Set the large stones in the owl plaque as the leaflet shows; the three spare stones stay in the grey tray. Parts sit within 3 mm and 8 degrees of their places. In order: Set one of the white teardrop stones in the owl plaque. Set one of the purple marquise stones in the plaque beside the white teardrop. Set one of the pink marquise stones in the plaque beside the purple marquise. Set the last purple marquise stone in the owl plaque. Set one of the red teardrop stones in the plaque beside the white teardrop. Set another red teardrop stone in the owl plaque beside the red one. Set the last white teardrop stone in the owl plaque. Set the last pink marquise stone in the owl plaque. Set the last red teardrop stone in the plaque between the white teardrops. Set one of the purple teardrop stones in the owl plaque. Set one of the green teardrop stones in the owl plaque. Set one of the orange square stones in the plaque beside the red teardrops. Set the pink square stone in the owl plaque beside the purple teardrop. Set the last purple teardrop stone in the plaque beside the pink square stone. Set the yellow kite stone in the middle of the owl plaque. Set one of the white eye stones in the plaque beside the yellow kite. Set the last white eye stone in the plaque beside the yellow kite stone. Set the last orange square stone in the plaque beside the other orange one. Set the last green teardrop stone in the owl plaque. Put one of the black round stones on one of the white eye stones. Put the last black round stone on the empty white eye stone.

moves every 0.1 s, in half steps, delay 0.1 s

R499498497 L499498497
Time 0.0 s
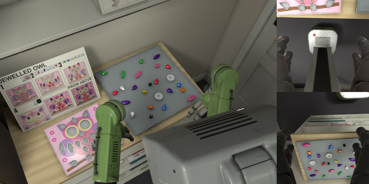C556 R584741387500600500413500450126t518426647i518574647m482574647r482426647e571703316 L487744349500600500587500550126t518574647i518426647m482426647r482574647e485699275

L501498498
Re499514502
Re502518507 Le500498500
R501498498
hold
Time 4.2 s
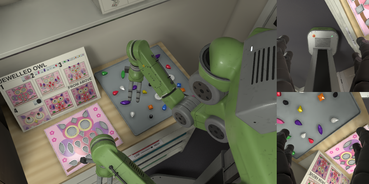C556 R509755425500600500489500401126t518426647i518574647m482574647r482426647e559719373 L483758324500600500511500599126t518574647i518426647m482426647r482574647e542712278

R503544497e500544500 L503542497e500544500
R502542499e500544500 L503542497e502544499
R502538499e500540500 L502540499e500542500
R501528497e498532501 L502528499e499536503
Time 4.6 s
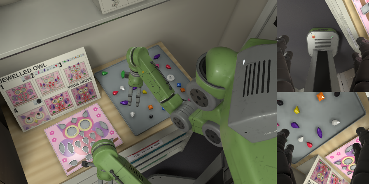C556 R509764425500600500489500401126t518426647i518574647m482574647r482426647e559728373 L483767324500600500511500599126t518574647i518426647m482426647r482574647e542721278

Re499518503 L502514499e499520503
hold
R502498499 L501498497
hold
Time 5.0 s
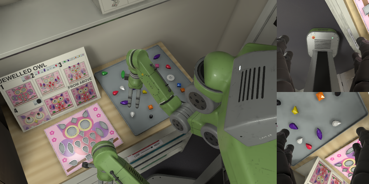C556 R509766425500600500489500401126t518426647i518574647m482574647r482426647e559731373 L483769324500600500511500599126t518574647i518426647m482426647r482574647e542724278

hold
R490500495501496502500
R476500489500490506500
R452502480499480511500
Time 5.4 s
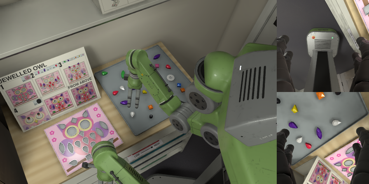C556 R507766424498600500493500400126t518426647i518574647m482574647r482426647e558732373 L483769324500600500511500599126t518574647i518426647m482426647r482574647e542724278

R430502472501472516500
R410502453500466521500
R400502435499462523500
R404504415496462522500
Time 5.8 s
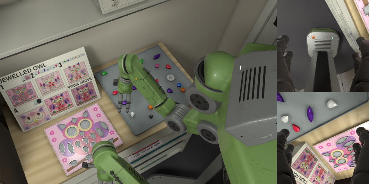C556 R488767415486599498516500401126t518426647i518574647m482574647r482426647e553738375 L483769324500600500511500599126t518574647i518426647m482426647r482574647e542724278

R419504402495466523500
R438502404493472519500
R457502415494478514500
R471500440495484510500
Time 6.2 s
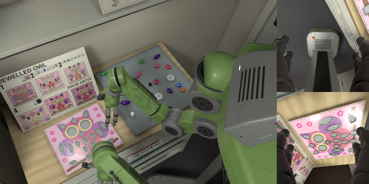C556 R474768396476597490537500407126t518426647i518574647m482574647r482426647e551743373 L483769324500600500511500599126t518574647i518426647m482426647r482574647e542724278

R482500464496490508500
R491500484
hold
hold
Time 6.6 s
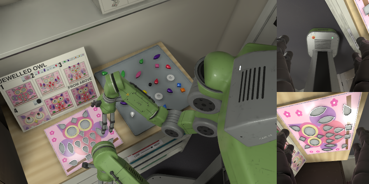C556 R471768391473596488541500409126t518426647i518574647m482574647r482426647e551744372 L483769324500600500511500599126t518574647i518426647m482426647r482574647e542724278

R504498499
Rt500503500i500497500m500498500r500503500
R506504500502506499500t500508500i500492500m500492500r500508500
R510510505501512497500t500512500i500488500m500488500r500512500
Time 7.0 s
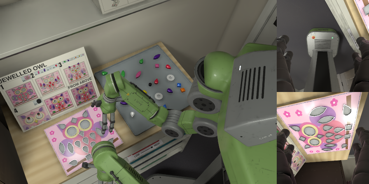C556 R471769391473596489539500408124t518430647i518570647m482571647r482430647e552744372 L483769324500600500511500599126t518574647i518426647m482426647r482574647e542724278

R516522510501524496500t500511500i500489500m500489500r500511500
R522530518503536495500t500508500i500489500m500489500r500511500
R531538524502548493500t500506500i500489500m500489500r500511500
R536544527501556491500t500505500i500489500m500489500r500511500
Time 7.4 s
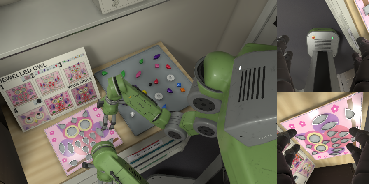C556 R476775395475597496516500401098t518442647i518556647m482556647r482444647e556747371 L483769324500600500511500599126t518574647i518426647m482426647r482574647e542724278

R541544529501560489500t500505500i500489500m500489500r500511500
R541540531501560489500t500507500i500489500m500489500r500511500
R541538531498560488500t500508500i500489500m500489500r500511500
R541534531496560489500t500509500i500489500m500489500r500511500
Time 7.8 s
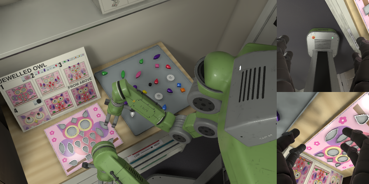C556 R484784402483598504472500404077t518450647i518543647m482543647r482457647e560749369 L483769324500600500511500599126t518574647i518426647m482426647r482574647e542724278

R543528531497560490500t500509500i500488500m500488500r500512500
R545524530495560491500t500509500i500488500m500488500r500512500
R545514530495560491500t500508500i500488500m500488500r500512500
R547506529493560492500t500511500i500494500m500494500r500506500
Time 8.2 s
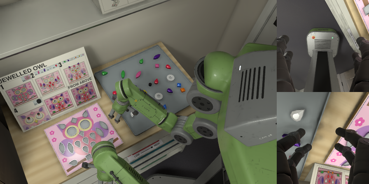C556 R493789409492599506433499425053t518461647i518530647m482530647r482470647e562750368 L483769324500600500511500599126t518574647i518426647m482426647r482574647e542724278

R547502529493558492500t500512500i500494500m500494500r500506500
R546502527491556492500t500512500
R541506525492552494500t500502499i500494499m500494499r500506499
R536510520494544495500t500502499i500494498m500493498r500506498
